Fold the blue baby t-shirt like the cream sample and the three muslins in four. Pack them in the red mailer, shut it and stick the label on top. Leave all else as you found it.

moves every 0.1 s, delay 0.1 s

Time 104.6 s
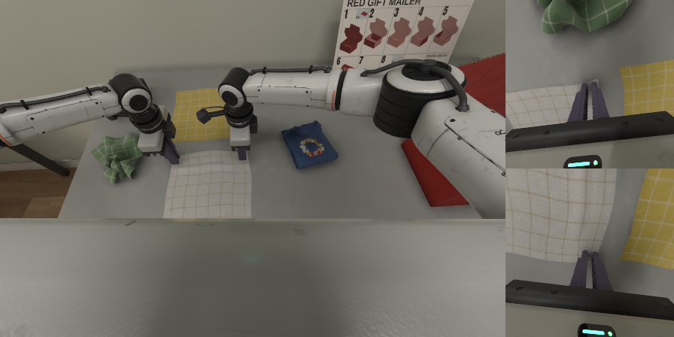C562 R491641336500600500494500600010e555551303 L437641332500600501495499600009e386553281 E500562

R500502497500500500497
L500502497
R501502498 L500502497499500500495
R501502497 L500502497
hold
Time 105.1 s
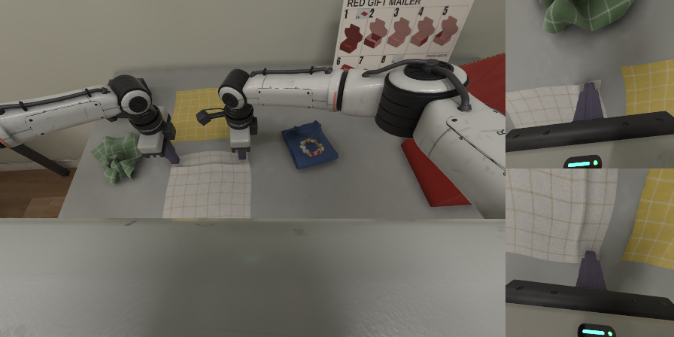C562 R491641335499600501494499600000e556551303 L438641331500600500495500600000e385553281 E500562

L499502498
hold
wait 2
R501498499499500499506e499495501 L500498499500500500514
R501494499499500499508 L500494499500500500508
R500493500500500500500 L500493500
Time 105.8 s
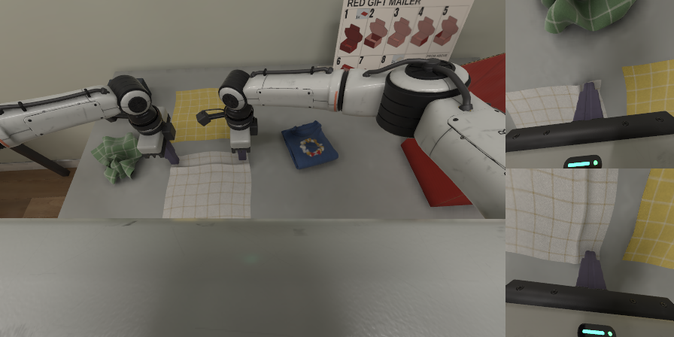C562 R491640334500600500494500600000e556549304 L438640331500600500495500600001e385553280 E500562

R500495499500500500517 L500494500500500500504
R500497500
R500499500 L500499500
hold
R501500500500500500510 L500500500500500500510
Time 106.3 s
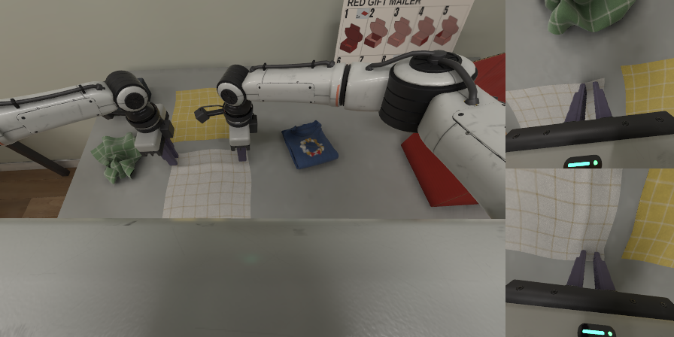C562 R491638334500600500494500600017e556549304 L438638331500600500495500600016e384552280 E500562

R500500499
R500500498500500500511 L500500500500500500511
L500500499
R501500499500500500510 L500500499500500500510
R500500499
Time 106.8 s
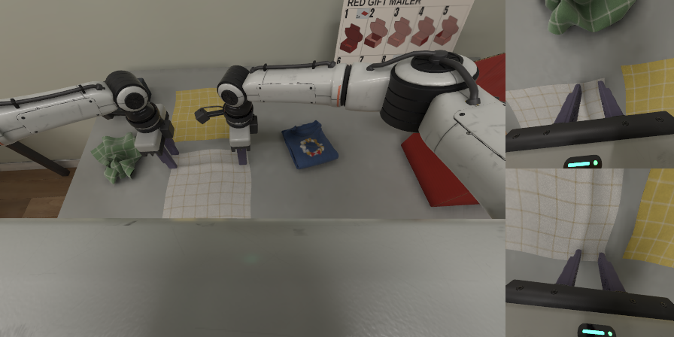C562 R491638333500600500494500600047e557549304 L438638330500600500495500600047e384552280 E500562

R500501499
R500502499 L501502500
R500504499 L501504500
R500507500 L500507500
R500508500 L499508500
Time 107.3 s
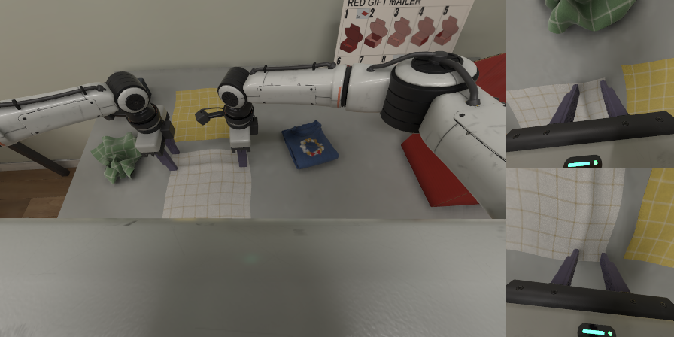C562 R491639333500600500494500600048e556550304 L438639330500600500495500600047e385553280 E500562

R500505500 L500506500
R500502500
hold
R500502500500500500496 L500502499500500500496
hold
R500502500500500500496
hold
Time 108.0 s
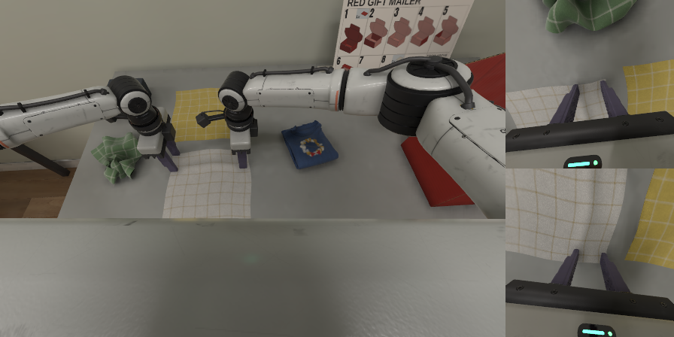C562 R491641333500600500494500600048e556550304 L438641330500600500495500600047e385553281 E500562

hold
hold
R500502500500500500496 L500502500500500500497
hold
hold
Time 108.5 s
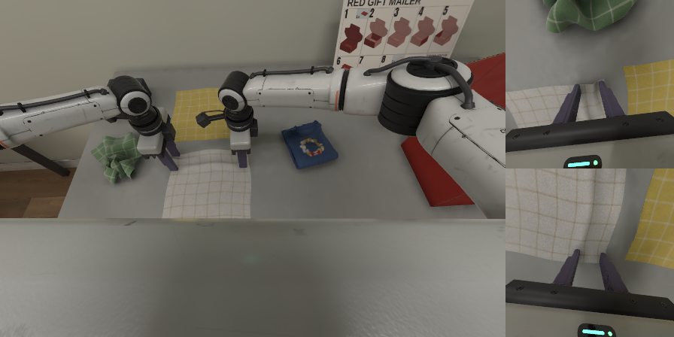C562 R491641333500600500494500600044e556550304 L438641330500600500495500600041e385553281 E500562

hold
hold
hold
R500502500500500500497 L500502500500500500496
hold
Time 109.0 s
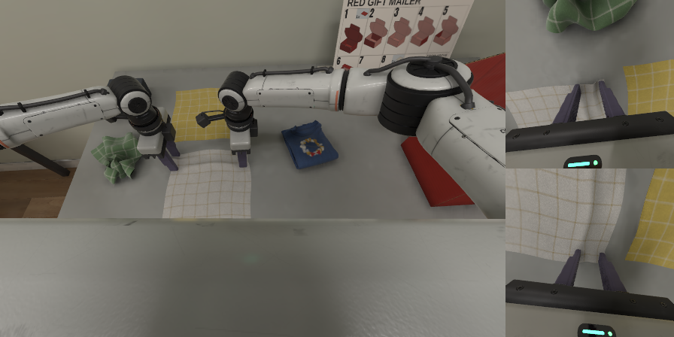C562 R491641333500600500494500600037e556550304 L438641330500600500495500600041e385553281 E500562

hold
hold
R500502500500501500496 L500502500500500500497
hold
hold
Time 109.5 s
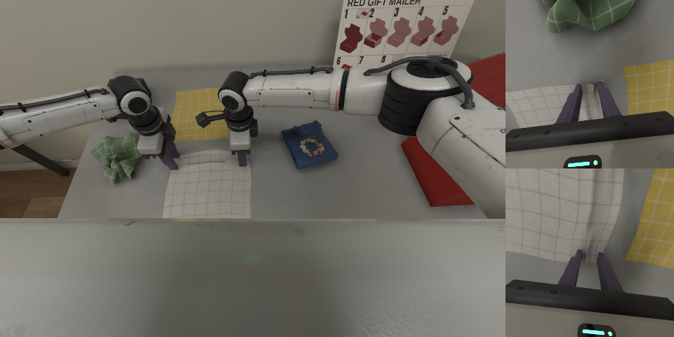C562 R491641333500600500495500600033e556550304 L438641330500600500495500600034e385553281 E500562

R500502500500500500497 L500502499500500500496
R500502500500500500497
hold
R500502500500499500496 L500502499500500500497
L500502499500500500497
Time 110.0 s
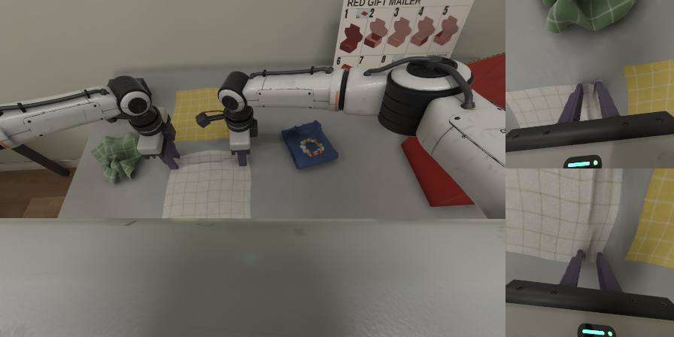C562 R491641333500600500495500600027e556550304 L438641330500600500495500600027e385553281 E500562

hold
hold
R501502500500500500496 L500502500499500500496
hold
hold
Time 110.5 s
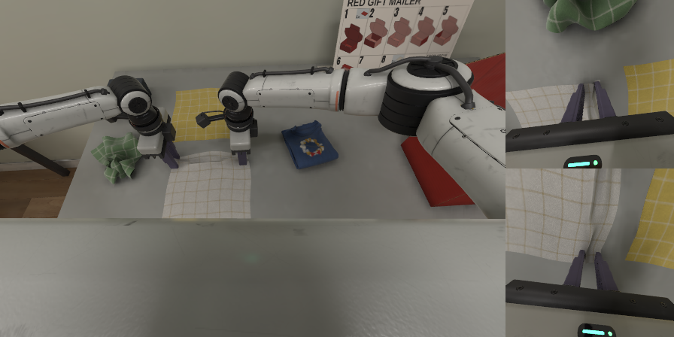C562 R491641333500600500494500600023e556550304 L438641330500600500495500600023e385553281 E500562

hold
R500502500500500500497 L500502499500500500497
hold
hold
hold
R501502500500500500496 L500502499500500500496
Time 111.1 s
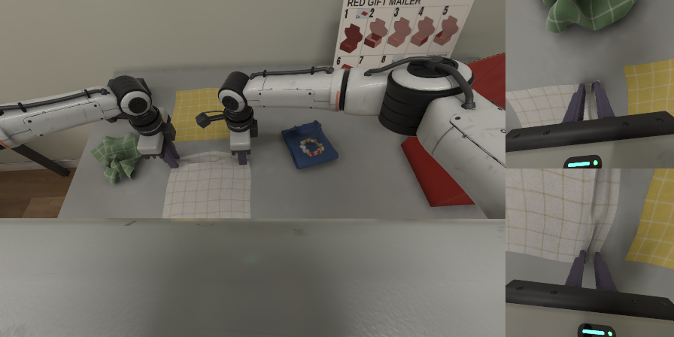C562 R491641333500600500494500600020e556550304 L438641330500600500495500600020e385553281 E500562

hold
hold
R500502500
R500502500500500500497 L500502499500500500497
hold
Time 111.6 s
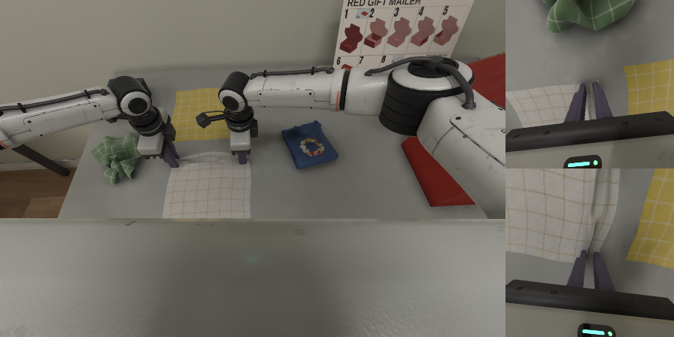C562 R491641333500600500494500600014e556550304 L438641330500600500495500600014e385553281 E500562

hold
hold
R501502500500500500496 L500502499499499500496
hold
R500502500 L500502499500500500500
hold
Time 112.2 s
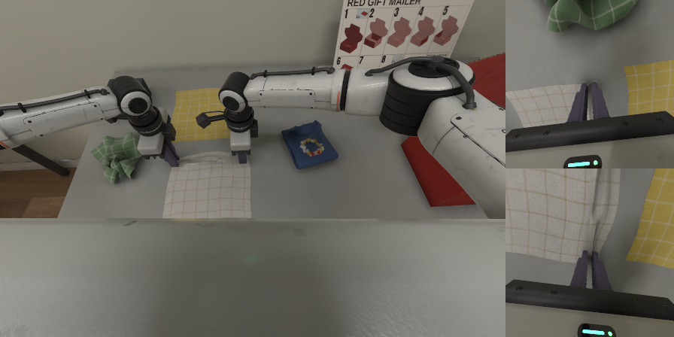C562 R491641333500600500494500600010e557550304 L438641330500600500494500600010e385554281 E500562

R501502500500500500497 L500502499500500500497
hold
R500502500500500500504 L500502499499500500504
hold
L500502499500500500497
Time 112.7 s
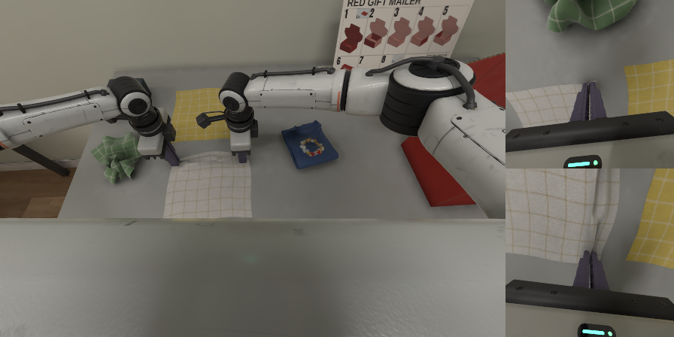C562 R491641332500600500494500600004e557550304 L438641330500600500494500600004e385554281 E500562

R500502500500500500497 L500502499500500500497
hold
hold
R501502500500500500505 L499502499500500500505
hold
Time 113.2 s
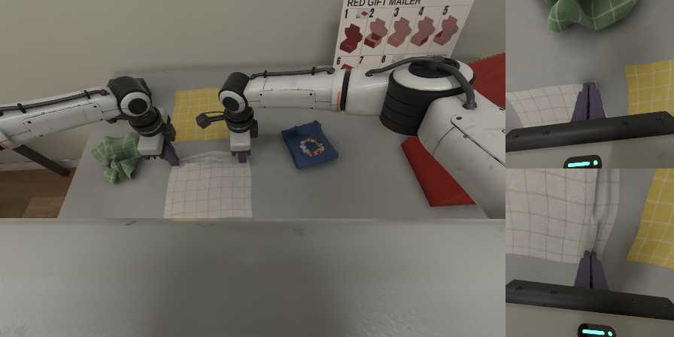C562 R491641332500600500494500600002e557550304 L438641330500600500494500600004e385554280 E500562

R500502501500500500495 L500502499499500500495
hold
hold
R501502500
hold
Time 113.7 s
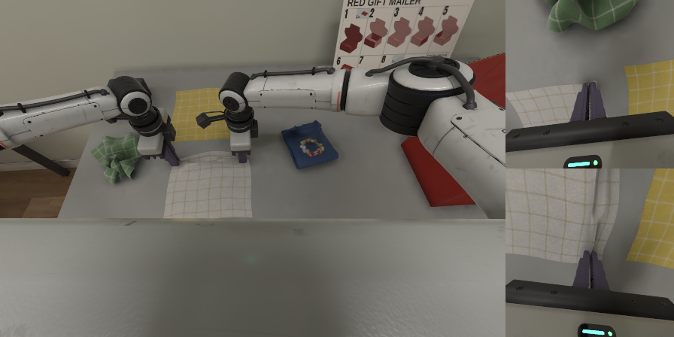C562 R491641333500600500494500600002e557550304 L438641330500600500494500600002e385554281 E500562

hold
R500502500
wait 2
R501496498 L500496497501500500500
R501491495501500500500 L500490494
R500487493502500500500 L500487492502500501500
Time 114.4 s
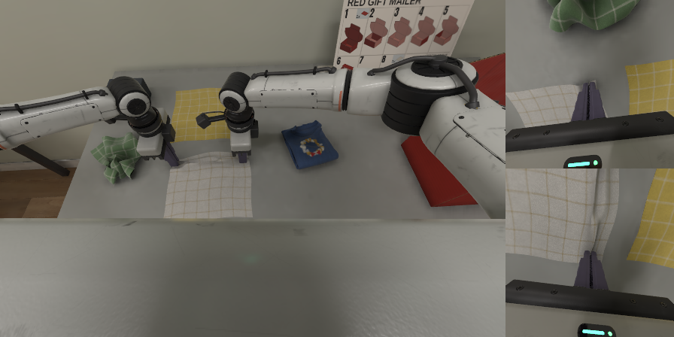C562 R491640332500600501494499600002e558550303 L438640329500600501494499600002e384553280 E500562

R501488492503500500500 L501487491502500501500
R501488492503500500500 L501487491502500501500
R501488491503500500500e506488502 L501487490502500501500
R501488490503500500500 L500488488502500501500
R501488489503500500500 L501488487503500501500
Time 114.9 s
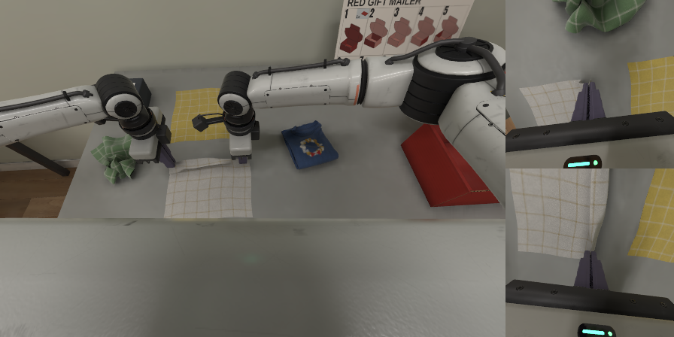C562 R492633327499600507494493600002e562545305 L438633324498600505494495600002e381551277 E500562

R501490488504500500500 L501489487503500501500
R501491489504500500500 L501490487503500501500
R501492488504500500500 L501492487503500502500
R501493487504500500500 L502493486503500502500
R502495487504500500500 L501495485503500501500
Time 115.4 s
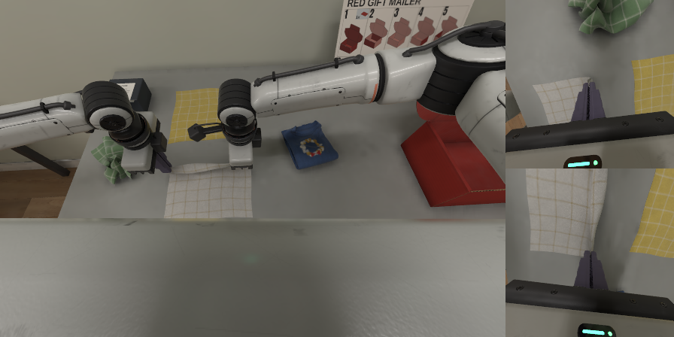C562 R492628321499599515494485599002e565541305 L439627317495599512494488599002e377548273 E500562

R502497487504500500500 L501497485503500501500
R501499487504500500500 L501500485503500502500
R501501488504500500500 L501501486503499502500
R501503487504500500500 L501503486503499501500
R501505487505500500500 L501505485503500501500e498500497
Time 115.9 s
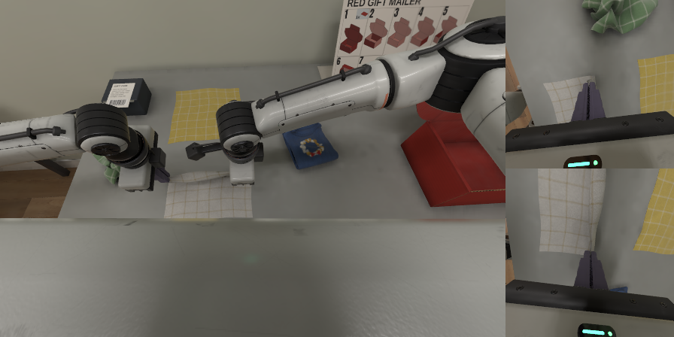C562 R493627313499597523495477597002e566540305 L439627308493598518494481598002e375549269 E500562

R501506488505500500500 L501507486503500502500
R501508488504500500500 L502507487503500502500
R501509488504500500500 L502509487502500501500
R501510489504500500500 L501511487503500501500
R501511490503500500500 L501512488503500501500
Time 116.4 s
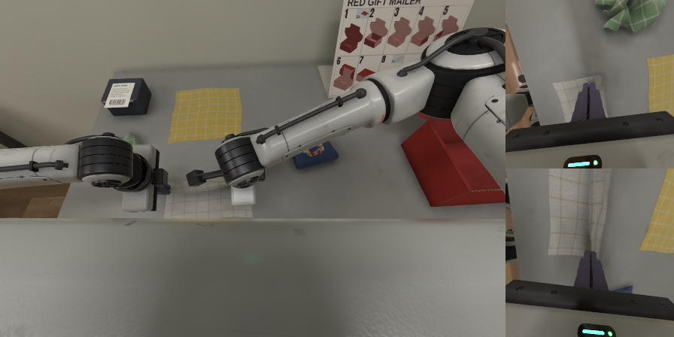C562 R493631307499595531495469595002e564543305 L440630301490597523494477597002e375550269 E500562

R501511490503500501500e494505499 L501512489503500501500
R501511491503500501500 L501511490502500501500
R500510492503500500500 L501511491502500501500
R500510493503500500500 L501510492502500501500
R501508494 L500509493
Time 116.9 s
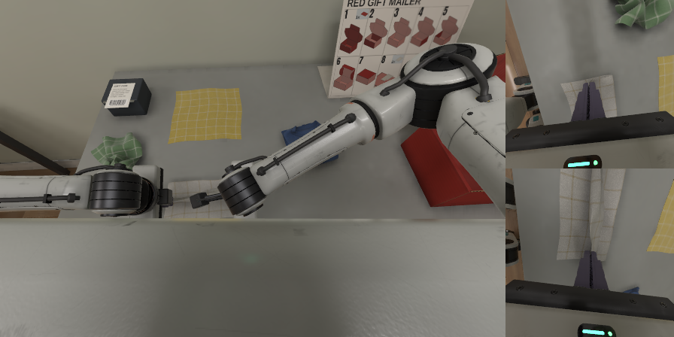C562 R494637302498593536495464593002e561547304 L440637295488595527495472596002e376555268 E500562

R501505496 L500505496501500500500
R500502499 L500502499
hold
hold
hold
R501500498497500499514 L500501498497500500514
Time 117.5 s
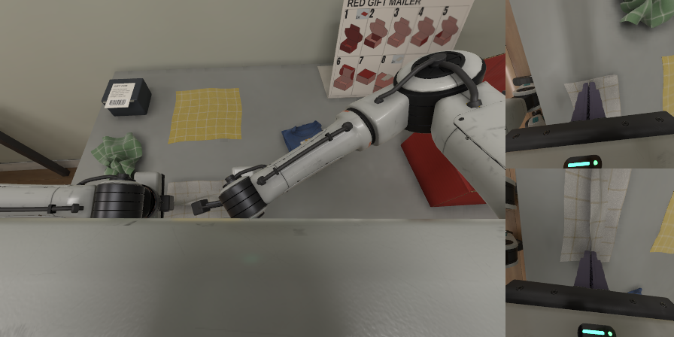C562 R494639301498593537495463593002e560549304 L441639294488595528495471595002e376557267 E500562

R501501496493500499519 L500501496494500500519
R500501495491500500500 L500501495493500500500
R500500494491500500519 L501501494493500499530
R501501493491500499500 L501501493493500499500
R500501492491500499500 L500500492494500500500
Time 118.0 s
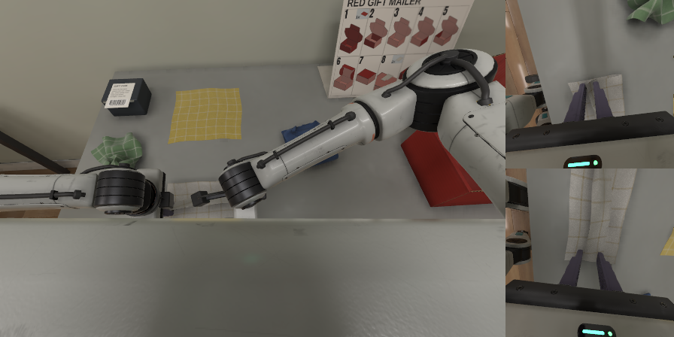C562 R494639298499597524495476597032e562548304 L441639292489598518494482598028e376556268 E500562

R500501490492500500500 L501500490495500500500
R500500488494500500500 L501501489495500500500
R501501486495500500500 L501501487495500500500
R501501484496500500504 L501501486496500499500
R501501483496500500500 L501501484496500499500
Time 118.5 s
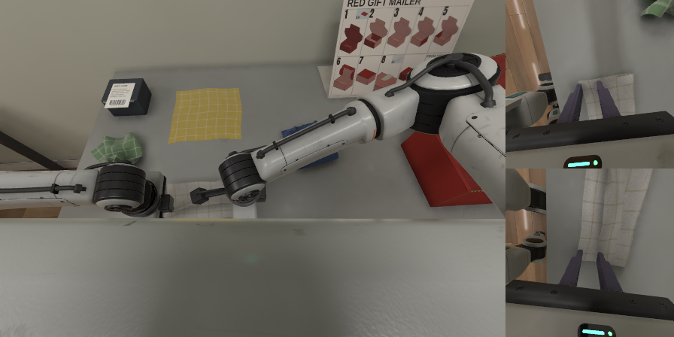C562 R494639292499599512495488599032e564549304 L441639286489599508495491599032e376556268 E500562

R501501482495500500500 L500501484496500500505
R501501483495500500500 L500500486496500500500
R501501486495500500500 L501500487495500500500
R501501489495500499500e498500500 L501500490495500500500
R500500492496500499500 L500500495496500500500
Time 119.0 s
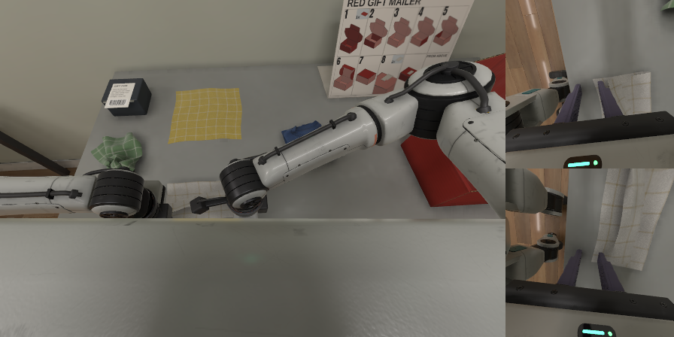C562 R495640283500600502495498600036e564551303 L441640277489599500494500600037e376556267 E500562

R501496495497501500500 L500497498497498499500
R502492497498503500500 L501493500497497498500
R504487498498504500500 L501488502497496499500
R505484499498504500500 L500484503497496499503
R506482499498504500500 L500482504498496498500
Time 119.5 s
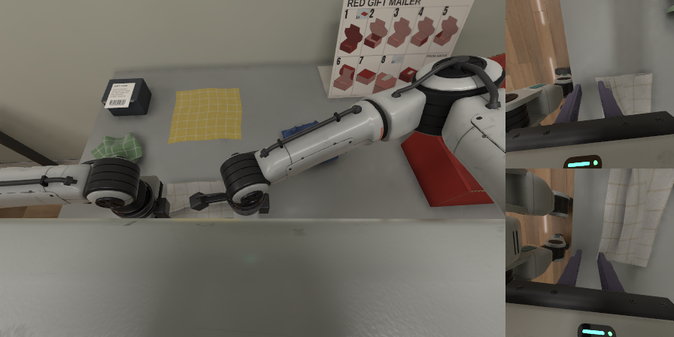C562 R496636281500600498499502600036e566550303 L442636278491599494490505599037e375555267 E500562

R507483500499504499504 L501483504498496498500
R508484500500507499500 L502484506498494499500
R510486501500510500500 L501486508499492499504
R512487502501511500500 L502487511500491499500
R514487503501512500503 L503487513501491499500
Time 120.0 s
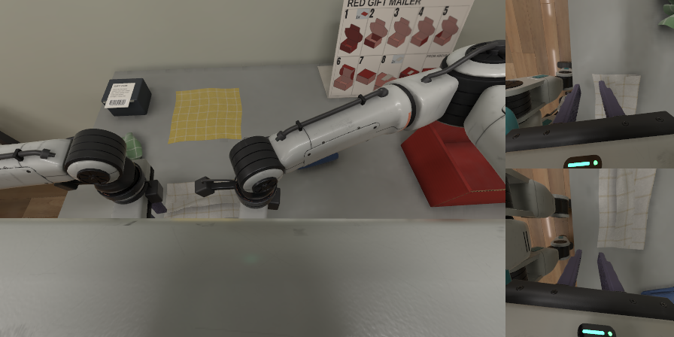C562 R501627281500600497512503599039e571546304 L442627281495599491479508597041e374550267 E500562

R517487503501512500500 L504487516501492498500
R519488504501511499500 L504488519500492498500e501491506
R521488504501511499500 L504488521500491499500e502492508
R521489504501511500500 L504489520500492499503
R513493503501507500504 L503493512500495499500
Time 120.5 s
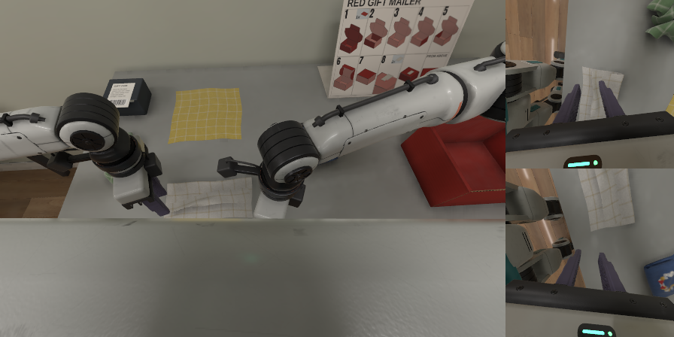C562 R511620283500600500534500594039e582542302 L444620291500600491463508593041e374547270 E500562

R504498501
R500500500 L500500501501500500496
hold
R500500500499499500497 L500500500
L500500500500500500506
